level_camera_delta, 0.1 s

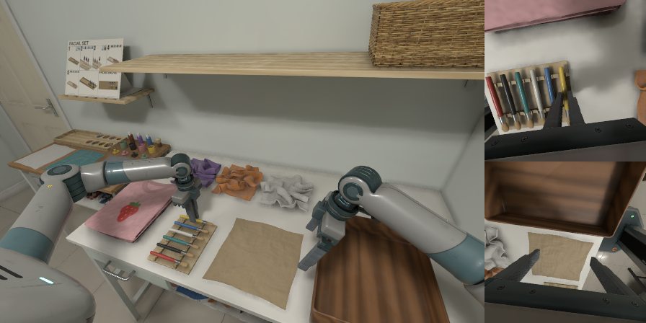R 151 572 420, -32 94 13, -37 0 -93, 128. L -243 690 659, 0 100 0, 37 0 93, 13. Base. Camera 1533, -4 54 84, 100 7 0

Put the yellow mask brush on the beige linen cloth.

R500500500 L515479492500500500496
